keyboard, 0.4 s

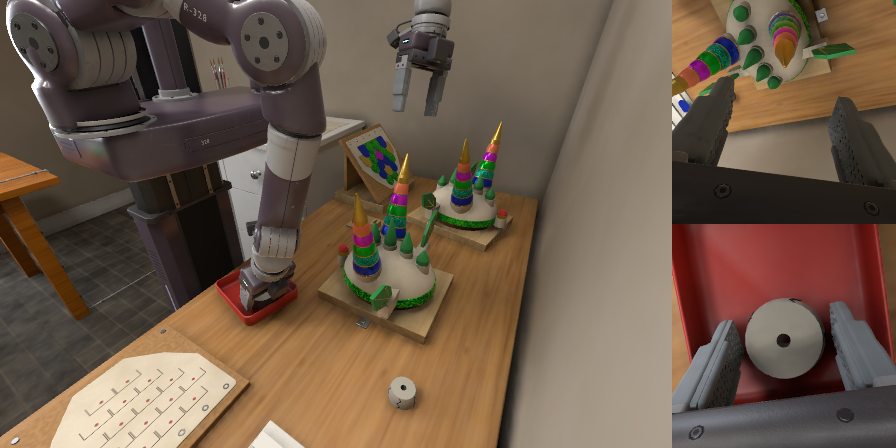R -171 469 495, -31 89 35, 74 -1 68, 65. L 154 123 646, -14 97 -22, 89 22 39, 70. Base. Camera 1251, -1 51 86, 100 3 0

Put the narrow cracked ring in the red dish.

R> d2 r18 s2
